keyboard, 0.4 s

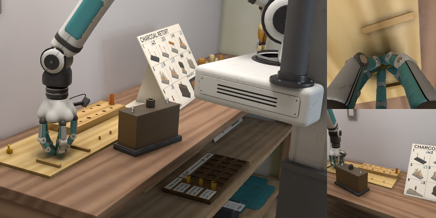R -261 555 1399, 0 100 1, -13 1 -99, 13, tips 0 -9 145, 11 -3 147, 10 13 146, -11 14 146, -11 -4 148. Base. Camera 580, 2 29 96, 100 -6 0

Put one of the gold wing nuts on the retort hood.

> d3 r18 w3 x13
